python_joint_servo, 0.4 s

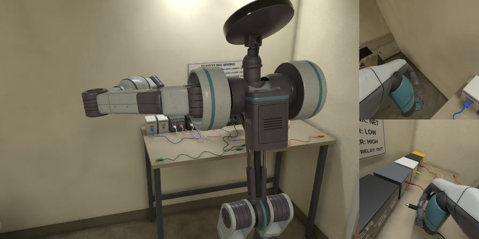R joints 71 36 -73 82 31 -102 137, 797 -300 61, 27 0 -96, -1 -100 -1, 0, tips 24 46 133, 28 66 135, 9 55 84. L joints 87 58 -83 106 43 -97 125, 724 383 219, 25 -7 -97, -28 -96 -1, 4, tips 24 -41 133, 27 -76 136, 8 -54 93. Torso joints 556. Base. Camera -950 515 817, 91 -21 -36, -23 -97 -2
right.servo_j([1.233, 0.621, -1.276, 1.423, 0.539, -1.775, 2.389])
right.gripper.move(0.000)
right.move_thumb(0.024, 0.046, 0.133)
right.move_index(0.028, 0.066, 0.135)
right.move_middle(0.009, 0.055, 0.084)
left.servo_j([1.512, 1.006, -1.449, 1.849, 0.751, -1.684, 2.181])
left.gripper.move(0.004)
left.move_thumb(0.024, -0.041, 0.133)
left.move_index(0.027, -0.076, 0.136)
left.move_middle(0.008, -0.054, 0.093)
torso.move(0.556)
base.move(0.000, 0.000, 0.000)

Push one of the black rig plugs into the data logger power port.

right.servo_j([1.232, 0.620, -1.277, 1.423, 0.538, -1.774, 2.388])
right.move_thumb(0.025, 0.054, 0.130)
right.move_index(0.029, 0.059, 0.132)
right.move_middle(0.009, 0.055, 0.081)
left.move_thumb(0.025, -0.040, 0.133)
left.move_index(0.027, -0.076, 0.135)
left.move_middle(0.008, -0.055, 0.093)
